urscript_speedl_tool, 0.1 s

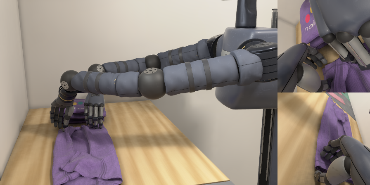R -162 409 1195, -2 99 -11, 7 -11 -99, 37, tips 15 21 124, 21 73 125, 4 73 125, -13 73 121, -28 75 109. L -294 409 1164, -19 98 -10, 34 -3 -94, 37, tips 15 -21 124, 21 -73 125, 4 -73 125, -13 -74 122, -28 -76 109. Base. Camera 1226, 0 23 97, 100 2 0

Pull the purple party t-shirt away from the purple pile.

speedl(in_tool([0.000, 0.000, 0.000, 0.00, 0.00, 0.00]), a=5) # right
rq_move(157) # right
set_thumb([0.005, 0.025, -0.002]) # right
set_index([0.000, -0.015, 0.000]) # right
set_middle([0.000, -0.020, 0.000]) # right
set_ring([0.000, -0.020, 0.000]) # right
set_little([0.000, -0.021, 0.000]) # right
speedl(in_tool([0.000, 0.000, 0.000, 0.00, 0.00, 0.00]), a=5) # left
rq_move(160) # left
set_thumb([-0.001, -0.016, 0.000]) # left
set_index([-0.001, 0.010, -0.001]) # left
set_middle([0.000, 0.022, 0.000]) # left
set_ring([0.000, 0.020, 0.000]) # left
set_little([-0.001, 0.024, 0.000]) # left
set_base([0.000, 0.000, 0.00])
